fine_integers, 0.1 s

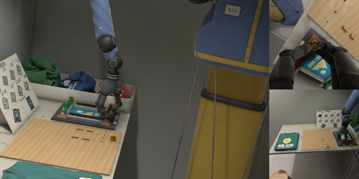R 185 -555 72, 0 0 -100, 80 -60 0, 14, tips 0 -20 176, 15 17 178, -15 16 177. Camera 2032 233 803, -90 -33 -28, -38 91 15
18457,-55484,7184,28066,14084,7,1396,0,-1969,17566,1517,1714,17776,-1517,1639,17744

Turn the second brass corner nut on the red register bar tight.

18575,-55367,7254,30322,8210,-7,1582,0,-2169,17566,1517,1914,17776,-1517,1839,17744
